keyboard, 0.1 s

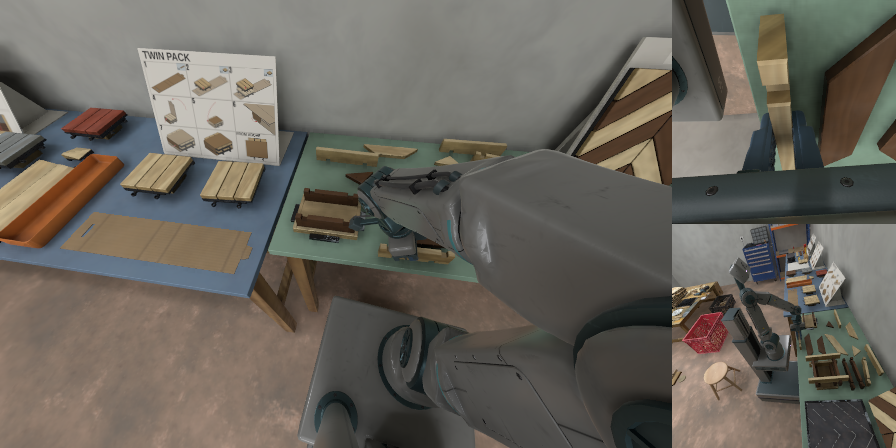R 183 482 245, 46 88 -5, 12 -1 99, 14. Base. Camera 1320, 0 83 56, 100 0 0

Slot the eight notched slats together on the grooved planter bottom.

> a2 r14 w1 q1 x13
